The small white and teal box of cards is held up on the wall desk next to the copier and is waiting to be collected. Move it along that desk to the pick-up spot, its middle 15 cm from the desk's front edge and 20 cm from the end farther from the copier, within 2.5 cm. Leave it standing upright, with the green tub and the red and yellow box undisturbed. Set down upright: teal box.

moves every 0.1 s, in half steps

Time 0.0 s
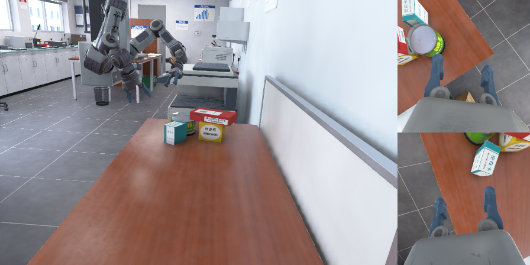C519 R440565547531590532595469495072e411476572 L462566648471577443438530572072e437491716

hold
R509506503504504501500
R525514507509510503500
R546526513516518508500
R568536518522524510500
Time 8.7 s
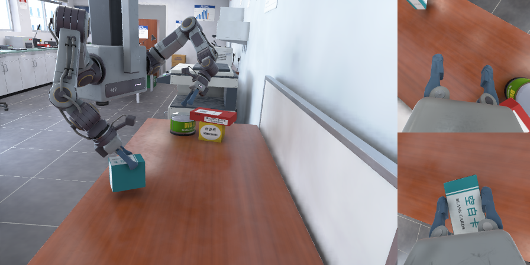C519 R453589442558578524537501407062e411496457 L488566535452577458469530590072e490491607

R505500392498548500500
R502500386500550500500
R502500384500550500500
R502500384498550500500
R502500382498550500500
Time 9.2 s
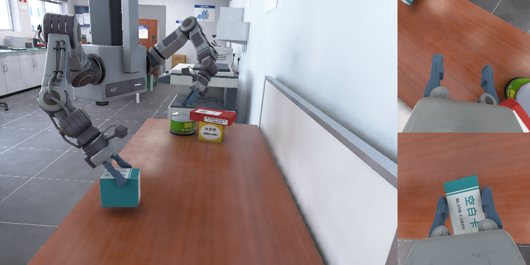C519 R454590419563578503504501400062e406501453 L488566535452577458469530590072e490491607

R502500382498550500500
R500502384498550500500
R500508388498552500500
R501514396498550500500
R499524418498542500500
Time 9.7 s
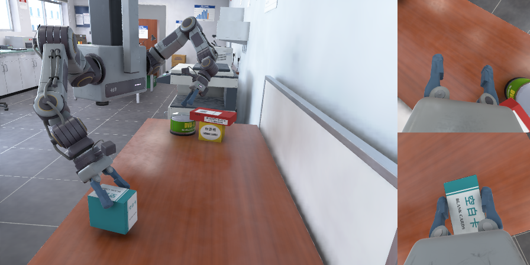C519 R454592396559578481469500405062e405509448 L488566535452577458469530590072e490491607

R498530442498532500500e518540487
R499528468e512532490
R500522484e508520496
Re504512496
R500504498
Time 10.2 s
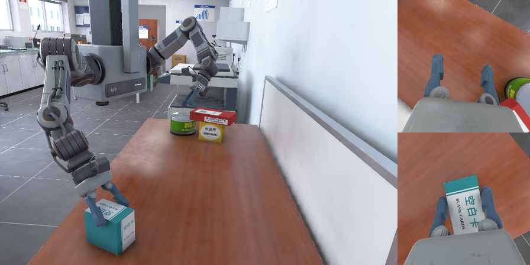C519 R454597389556578472456500410062e407515447 L488566535452577458470530590072e490491607

hold
hold
R500502500500500500510
hold
hold
R500500500
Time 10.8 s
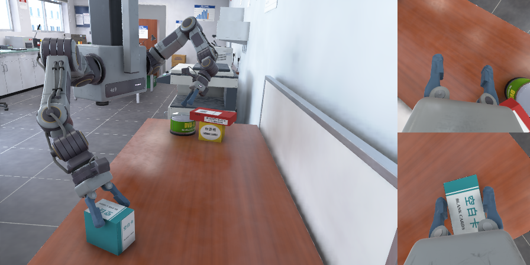C519 R454598389556578472456500410071e407515446 L488566534452577458469530590072e490491607

hold
R498498500
R490488504
R480472511500500502500
R463448519
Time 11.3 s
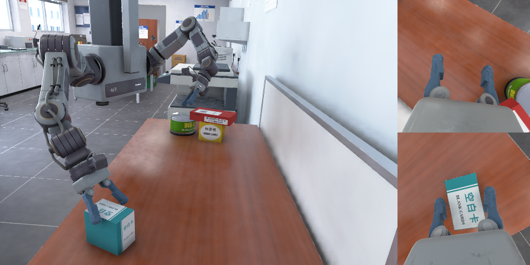C519 R452595390556578472456500410072e406513447 L488566534452577458469530590072e490491607

R447426528502500504500
R435406534
R429398536502500504500
R433406532e468416551
R443424528
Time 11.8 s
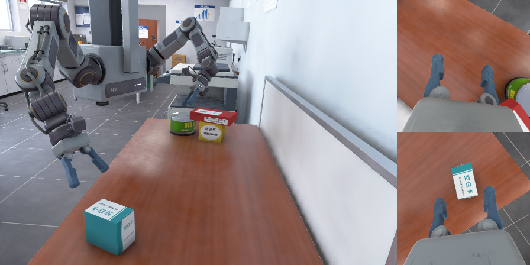C519 R439576396554579472455499410072e398495455 L488566534452577458469530590072e490491607

R465450517502500502500
hold
hold
hold
hold
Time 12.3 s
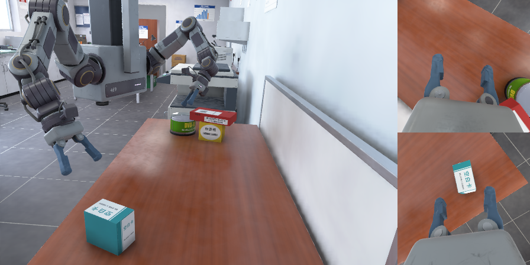C519 R436572398554580473455500411072e397490459 L488566534452577458469530590072e490491607

hold
hold
hold
hold
hold
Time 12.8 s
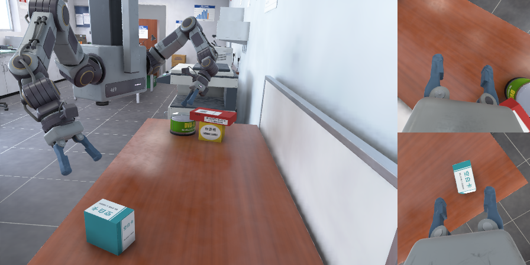C519 R436572398554580473455500410072e397490459 L488566534452577458469530590072e490491607

hold
hold
hold
hold
hold
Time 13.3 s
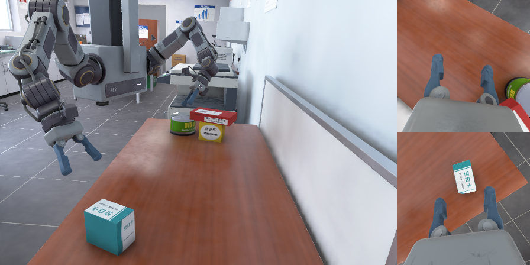C519 R436572398554580473455500410072e397490459 L488566534452577458469530590072e490491607

hold
hold
hold
hold
hold
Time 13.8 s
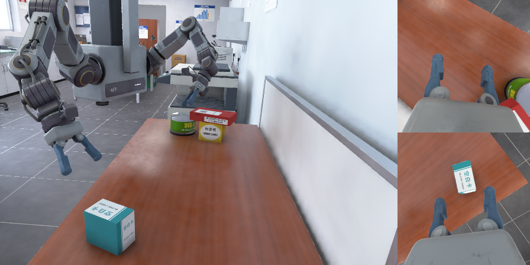C519 R436572398554580473455500410072e397490459 L488566534452577458469530590072e490491607

done
